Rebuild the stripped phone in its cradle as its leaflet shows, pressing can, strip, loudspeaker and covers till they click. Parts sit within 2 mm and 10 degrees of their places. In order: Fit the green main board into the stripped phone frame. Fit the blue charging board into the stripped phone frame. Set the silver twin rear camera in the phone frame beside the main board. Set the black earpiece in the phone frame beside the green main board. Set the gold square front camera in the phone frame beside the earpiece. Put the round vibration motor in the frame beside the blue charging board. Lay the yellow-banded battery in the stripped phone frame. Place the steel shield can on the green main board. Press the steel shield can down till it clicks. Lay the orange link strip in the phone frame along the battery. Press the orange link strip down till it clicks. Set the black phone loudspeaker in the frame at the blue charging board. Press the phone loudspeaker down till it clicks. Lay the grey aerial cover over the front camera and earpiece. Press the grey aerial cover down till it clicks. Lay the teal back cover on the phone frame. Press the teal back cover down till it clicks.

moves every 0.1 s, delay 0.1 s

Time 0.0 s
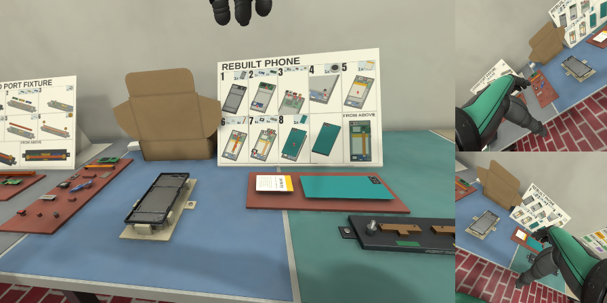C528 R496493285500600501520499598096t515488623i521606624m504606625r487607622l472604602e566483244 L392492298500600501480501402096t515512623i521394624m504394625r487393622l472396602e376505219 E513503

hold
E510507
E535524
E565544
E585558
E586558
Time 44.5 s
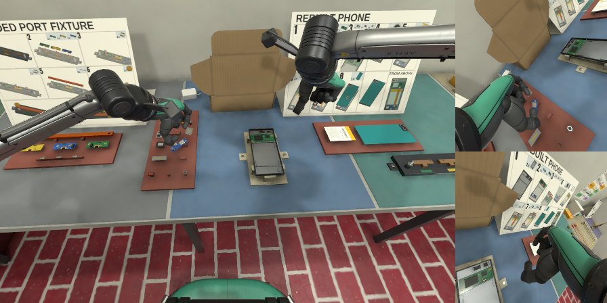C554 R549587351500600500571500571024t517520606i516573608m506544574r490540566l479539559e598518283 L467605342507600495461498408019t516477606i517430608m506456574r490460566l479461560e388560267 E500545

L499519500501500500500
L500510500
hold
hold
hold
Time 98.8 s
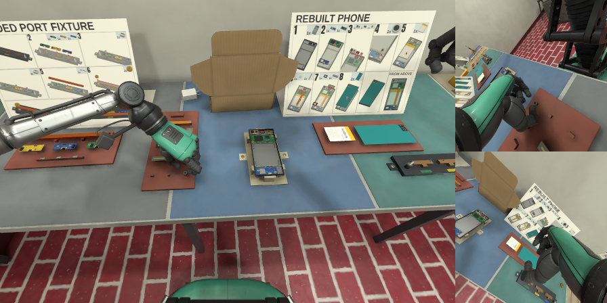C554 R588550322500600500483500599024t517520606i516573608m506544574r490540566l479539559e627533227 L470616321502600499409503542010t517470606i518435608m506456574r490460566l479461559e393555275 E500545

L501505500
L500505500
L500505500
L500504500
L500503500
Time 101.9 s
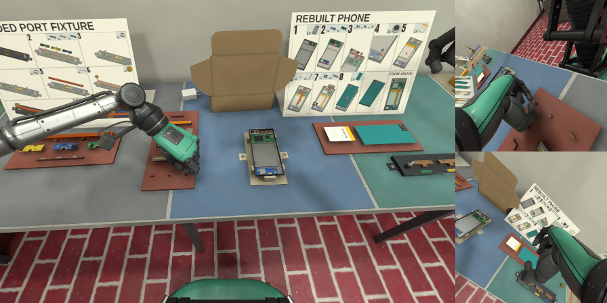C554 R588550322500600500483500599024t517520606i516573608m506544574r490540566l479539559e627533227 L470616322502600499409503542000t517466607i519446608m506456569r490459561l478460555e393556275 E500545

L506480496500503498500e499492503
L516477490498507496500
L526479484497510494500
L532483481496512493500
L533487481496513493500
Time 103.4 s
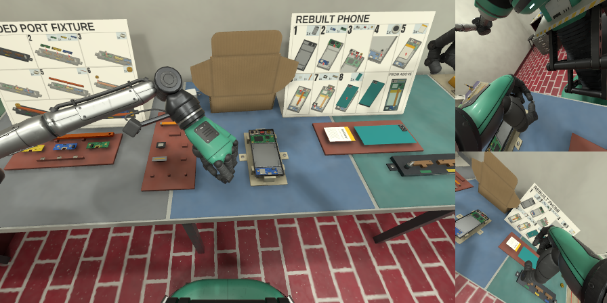C554 R588551322500600500483500599024t517520606i516573608m506544574r490540566l479539559e627533227 L494601308517597486428522566000t517465606i519446608m506456569r490459561l478460555e404557284 E500545

B507479500
B512466499
B515455498
B518448499
L502500500 B518447499
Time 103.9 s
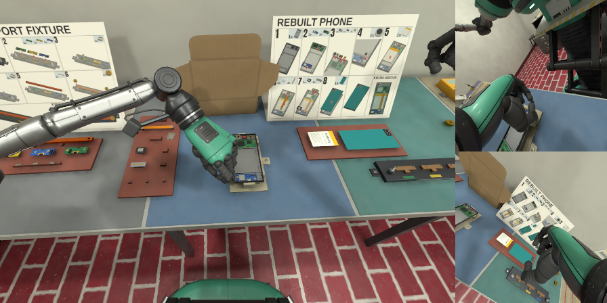C554 R588550322500600500483500599024t517520606i516573608m506544574r490540566l479539559e624533226 L494601308518597486428522566000t517465606i519446608m506456569r490459561l478460555e401557283 E500545

B517451499
B514458499
B510469499
B506483499
hold
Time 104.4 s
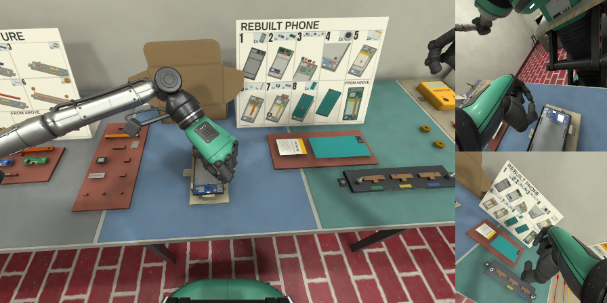C554 R588551322499600500483500599024t517520606i516573608m506544574r490540566l479539559e625533227 L493601308517598486428522566000t517465606i519446608m506456569r490459561l478460555e403557283 E500545

hold
hold
hold
hold
hold
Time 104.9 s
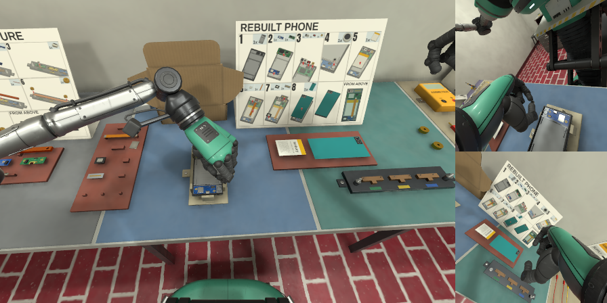C554 R588551322500600500483500599024t517520606i516573608m506544574r490540566l479539559e627533227 L494601308517597486428522566000t517465606i519446608m506456569r490459561l478460555e404557284 E500545

hold
hold
hold
L500501500
L501508501
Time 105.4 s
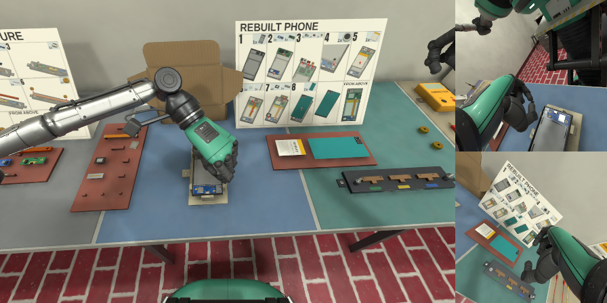C554 R588550322500600500483500599024t517520606i516573608m506544574r490540566l479539559e627533227 L494601308518597486428522566000t517465606i519446608m506456569r490459561l478460555e404557284 E500545

L501515501
L500520501
L500521501
L500518500
L501512500
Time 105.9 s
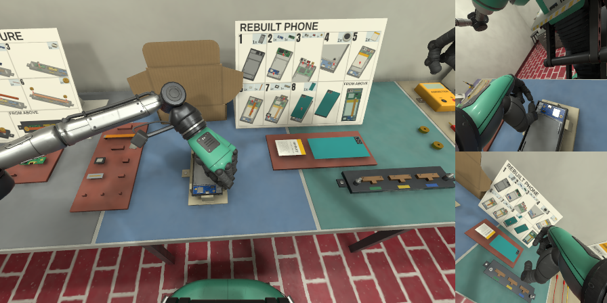C554 R588551322500600500483500599024t517520606i516573608m506544574r490540566l479539559e627533227 L494611308517597486428522566000t517465606i519446608m506456569r490459561l478460555e406561283 E500545

L500506500
L500502500
hold
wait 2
L500502499501499500500
L499504499502499500500
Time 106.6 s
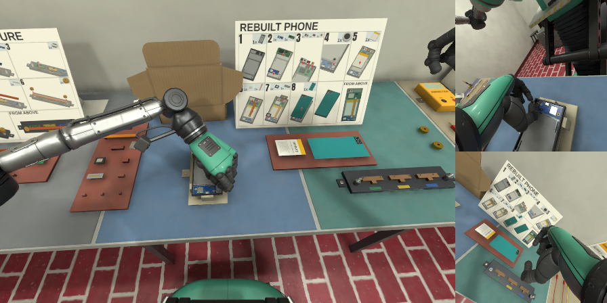C554 R588551322500600500483500599024t517520606i516573608m506544574r490540566l479539559e627533227 L494613308517597486428522566000t517465606i519446608m506456569r490459561l478460555e406562283 E500545

L499504499
L500503500
L500503500
L500503500
L500503500
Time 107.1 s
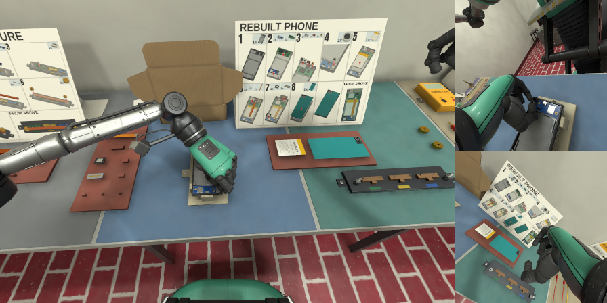C554 R588551322500600500483500599024t517520606i516573608m506544574r490540566l479539559e627533227 L494615308518598488428521566000t517465606i519446608m506456569r490459561l478460555e406563282 E500545

L500503500
L500504500
L500499500
hold
hold
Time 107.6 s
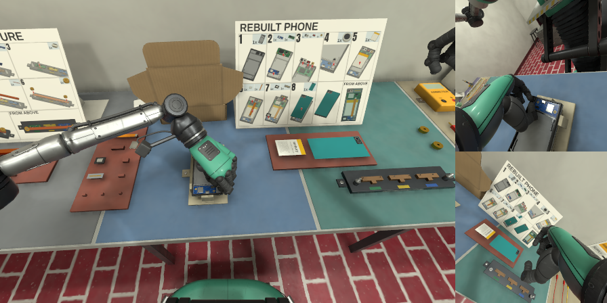C554 R588551322500600500483500599024t517520606i516573608m506544574r490540566l479539559e627533227 L494616308517598488428521566000t517465606i519445609m506456569r490459561l478460555e406563282 E500545

hold
hold
hold
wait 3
Lt501498499
Lt500499500i500501500
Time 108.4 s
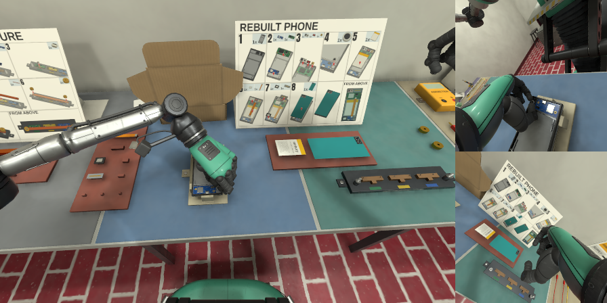C554 R588551322500600500483500599024t517520606i516573608m506544574r490540566l479539559e627533227 L494616308518598488428521566000t517465606i519446609m506456569r490459561l478460555e406563282 E500545

Lt500501500i500499500
Lt500502500i500498500
Lt500503500i500497500
Lt500507500i499491499m500500502r500500502l500500502
Lt500505500l500501503
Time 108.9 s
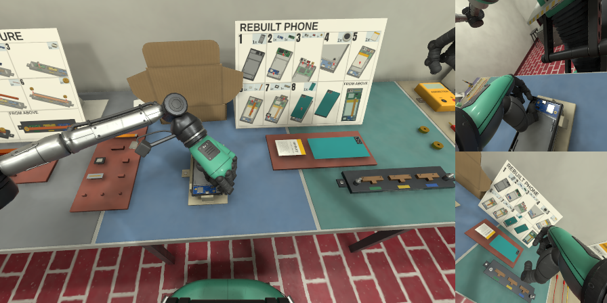C554 R588551322500600500483500599024t517520606i516573608m506544574r490540566l479539559e627533227 L494616308518598488428521566003t517467606i519443609m506456569r490459561l478460555e406563282 E500545

Lt500505500m500500502
L500499500m500500502r500500502l501501502
L500496500m500500504
L501491500m500500502r499500502l500500501
L504488503t500498500m500500502l500500501
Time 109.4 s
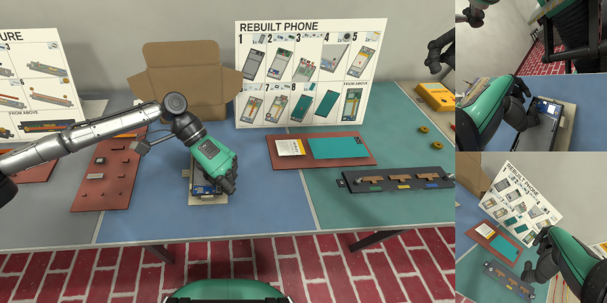C554 R588551322500600500483500599024t517520606i516573608m506544574r490540566l479539559e627533227 L494615308517598488428521566012t517473606i518436608m506456573r491459564l479461559e406563282 E500545

L506488506t500497500r500501501
L504492505
Lr500500501
L500499500
hold
hold
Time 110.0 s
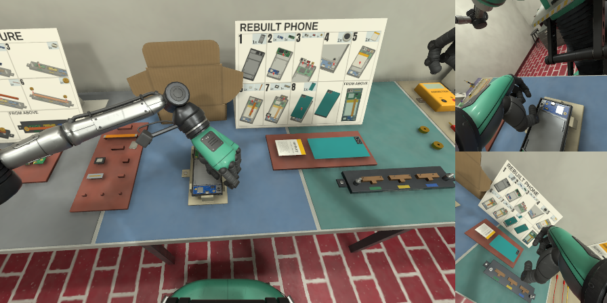C554 R588550322500600500483500599024t517520606i516573608m506544574r490540566l479539559e627533227 L496611310518598488428521566009t517470606i518436608m506457574r490460566l479461560e408562284 E500545

Lt501503504i499497505m500500504r500500501
Lt501514514i499484515m499498519r500502512l501502505
Lt501525518i501469517m498478542r499491538l501500525
Lt499535513i504467511m498445546r495457553l497477546
Lt499529504i505476501m499446530r498434541l492442539
Lm500462509r499450518l492440519
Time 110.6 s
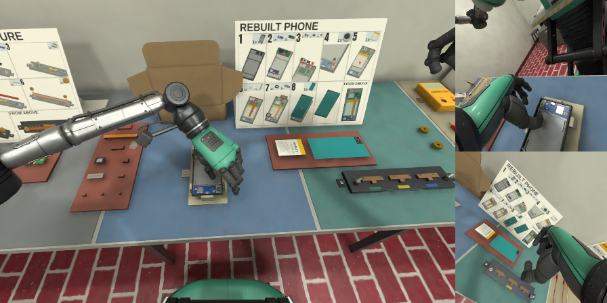C554 R588551322500600500483500599024t517520606i516573608m506544574r490540566l479539559e627533227 L496611310518598488428521566059t518494624i518406626m504437616r489451605l480461586e408562284 E500545

Lt497511497i501495499m500482500r501470500l495459498
Lt497507498r500489498l500483493
Lt497505498r500493499l501493496
L500498500t499499501i500506502m500503500r500502500l500498499
L502488503500498500500t500493502r500505500
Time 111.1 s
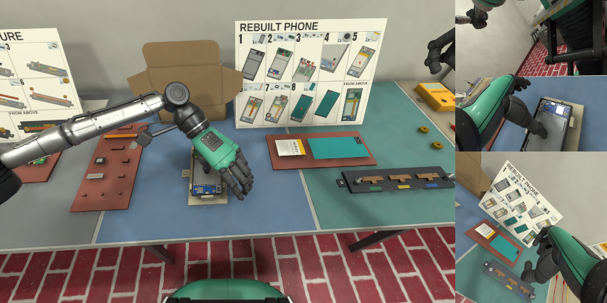C554 R588551322500600500483500599024t517520606i516573608m506544574r490540566l479539559e627533227 L496611310517598488428521566096t515515622i521394624m504394626r487394622l473400604e408561284 E500545

L506476507501495501500m500504500
L515471513501490503500t500492502i500502500m500499500
L524472519502485504500t500498501i500500499m500501500e510485513
L533481523502483504500i500499500e517486515
L538491525502482504500i500499500
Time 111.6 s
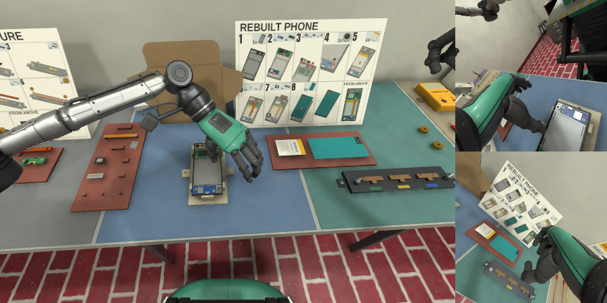C554 R588550322500600500483500599024t517520606i516573608m506544574r490540566l479539559e627533227 L502599316515598492418517555093t515506624i521400626m504397626r487399622l472400605e410557287 E500545

L540497526502482504500
L540499527502483504500
L540500527502483504500
L540500527501482504500
L540502527501482505500e540488510
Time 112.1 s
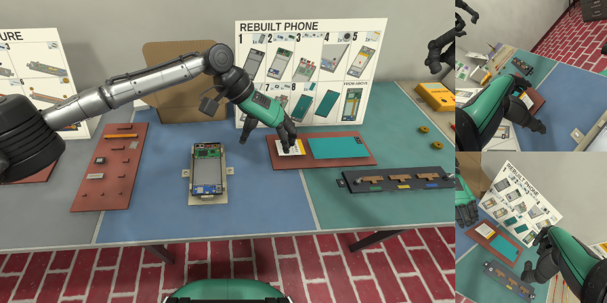C554 R588550322500600500483500599024t517520606i516573608m506544574r490540566l479539559e627533227 L523597330509600498404509526094t515508624i521399626m504399626r487399622l472400605e427552295 E500545

L538505526501483505500e542488507
L531512521501486504500e536495502
L523519515501489502500e528501499
L514521510501492501500
L507517505501495501500
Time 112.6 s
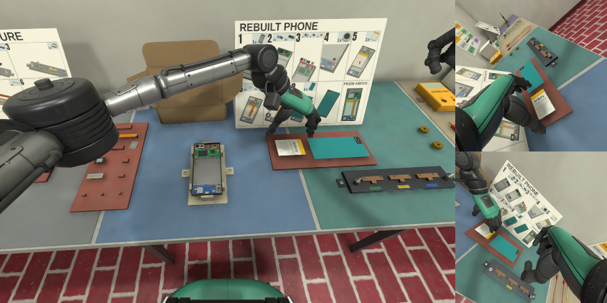C554 R588551322500600500483500599024t517520606i516573608m506544574r490540566l479539559e627533227 L542603343501600499400501496094t515508624i521399626m504399626r487399622l472400605e449549298 E500545

L502511502
hold
hold
hold
L503507498501501500500
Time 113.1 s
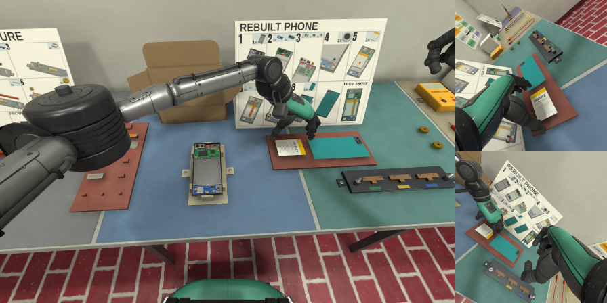C554 R588551322500600500483500599024t517520606i516573608m506544574r490540566l479539559e627533227 L543607344500600500400500494094t515508624i521399626m504399626r487399622l472400605e450550297 E500545

L506513496
L505514497500501500500
L501511499500501500500
L500506499
hold
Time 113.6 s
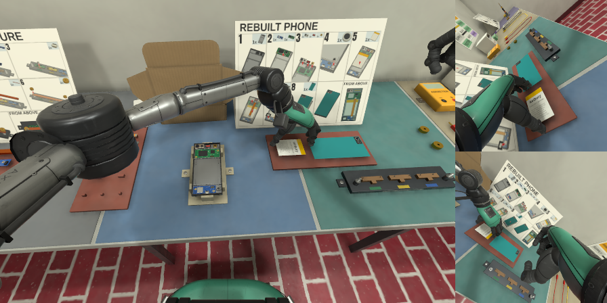C554 R588551322500600500483500599024t517520606i516573608m506544574r490540566l479539559e627533227 L544613343500600500400500495094t515508624i521399626m504399626r487399622l472400605e453553296 E500545

L500500500
L500500500
hold
L500502500
L499504500
L499505500
L499505500
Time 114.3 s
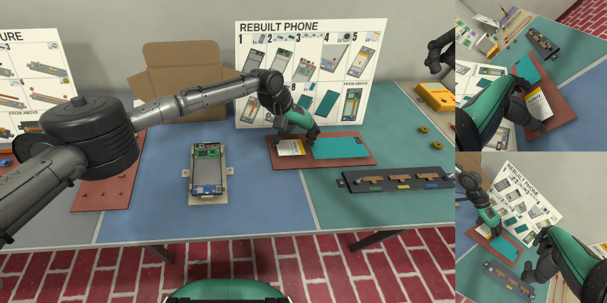C554 R588551322500600500483500599024t517520606i516573608m506544574r490540566l479539559e627533227 L544614343500600500400500495094t515508624i521399626m504399626r487399622l472400605e453554296 E500545

L500505500
L500505500
L500504500
L500503500
hold
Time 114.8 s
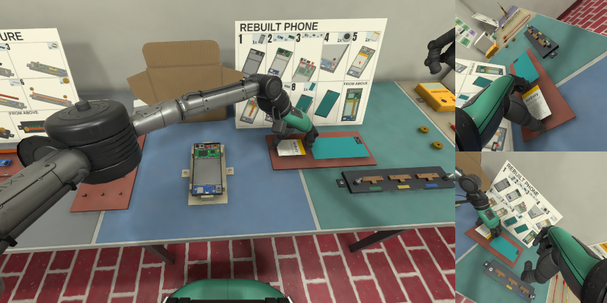C554 R588551322500600500483500599024t517520606i516573608m506544574r490540566l479539559e627533227 L544617343500600500400500495094t515508624i521399626m504399626r487399622l472400605e454555295 E500545

hold
Lt500498500i500502500m500502500r500502500l500502501
Lt500493500i500507500m500507500r500508500l501507503
Lt500489500i500511500m500511500r500512500l501510504
Lt500489500i500510500m500511500r500512500l500506502
Lt500499500i500499500m500500499r500504500
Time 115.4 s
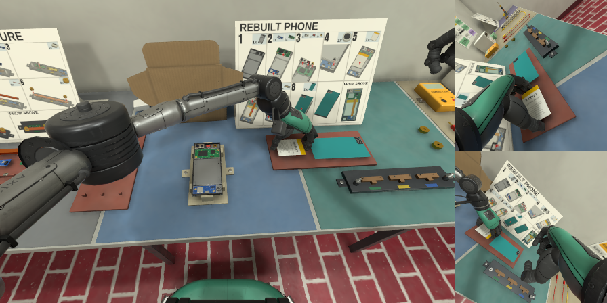C554 R588551322500600500483500599024t517520606i516573608m506544574r490540566l479539559e627533227 L544617343500600500400500495077t515500625i521408626m504407626r487408622l473410609e454556295 E500545

Lt500496501i500499500m500498500
Lt500491501i500501500m500498500
Lt500492501m500501500r500501500
Lt500493500i500504500m500502500l499497499
L500498500m500503500l499498499
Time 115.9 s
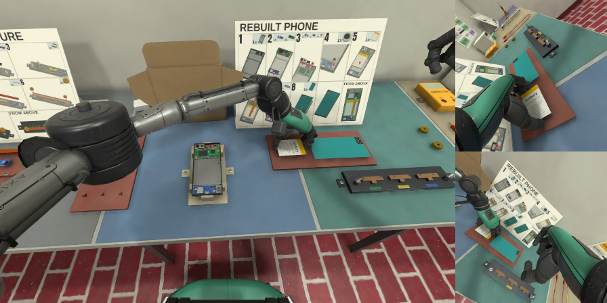C554 R588551322500600500483500599024t517520606i516573608m506544574r490540566l479539559e627533227 L544617343500600500400500495076t515498625i521407626m504407625r487409622l473412610e454556295 E500545

L500495500t500493500
L500494500t500492500i500505500l500499499
L500494499m500503500
L500494499
L500494500
